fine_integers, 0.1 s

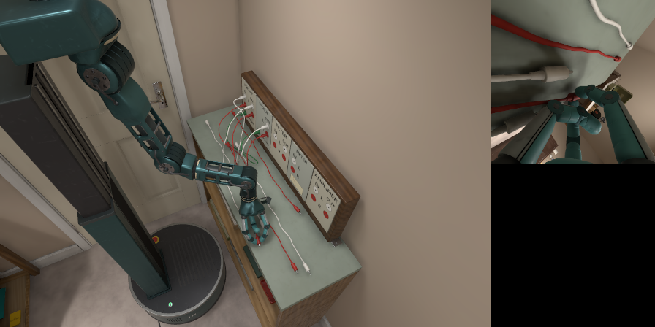R 356 -304 866, -10 -75 -65, -9 -64 76, 21, tips 0 30 107, 11 6 152, -12 7 152. Base. Camera 151 -727 1864, 23 59 -77, 92 -39 -2
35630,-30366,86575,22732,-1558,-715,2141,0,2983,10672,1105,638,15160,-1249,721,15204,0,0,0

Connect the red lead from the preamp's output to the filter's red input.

35666,-30377,86845,22743,-1556,-731,690,0,2977,10579,-334,-196,14292,63,-55,14453,3,0,-1
